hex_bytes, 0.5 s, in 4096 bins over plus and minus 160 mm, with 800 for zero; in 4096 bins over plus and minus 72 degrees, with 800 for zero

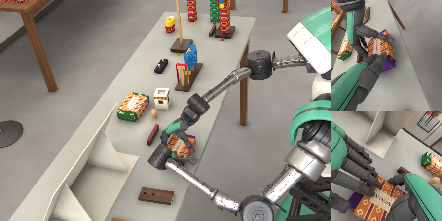R -72 1098 1104, 6 99 -15, -92 12 38, 96, tips 15 -11 123, 21 105 124, 4 105 125, -12 118 115, -28 105 102. L -105 1101 967, -8 100 -5, -9 -6 -99, 33, tips 56 -104 74, 27 -145 94, 5 -159 95, -18 -145 98, -40 -123 86. Base. Camera 1913, -7 63 77, 99 11 0

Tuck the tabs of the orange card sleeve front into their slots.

80081C80C800800800324810A6581D7F56AB82E7FD78380080174981E8047CC80D7F7800815800800800CDE8008008007FB80780C7F781881C8057FE7F3800800800800800800
